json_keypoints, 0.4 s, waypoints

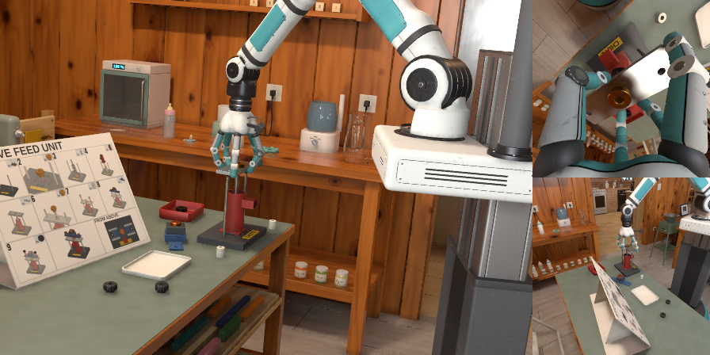R 493 -324 199, -1 1 -100, 96 -27 -1, 55, tips 0 -38 147, 89 -29 145, 20 28 146, -20 28 146, -91 -30 145. Camera 313 1421 565, 6 -97 -22, -99 -7 8
{"arm": {"points": [493.2, -324.5, 318.9, 456.5, -313.7, 199.2, 528.7, -333.8, 198.7], "thumb": [0.0, -37.7, 146.6], "index": [89.0, -29.2, 144.7], "middle": [20.3, 27.8, 145.6], "ring": [-20.2, 27.6, 146.0], "little": [-91.0, -29.8, 144.7]}}

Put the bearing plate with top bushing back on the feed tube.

{"arm": {"points": [493.0, -324.2, 310.9, 463.6, -315.5, 191.1, 521.7, -332.1, 190.8], "thumb": [0.0, -8.7, 132.6], "index": [89.2, -29.2, 144.8], "middle": [22.7, 7.4, 138.7], "ring": [-20.4, 2.8, 137.0], "little": [-90.6, -29.8, 144.9]}}
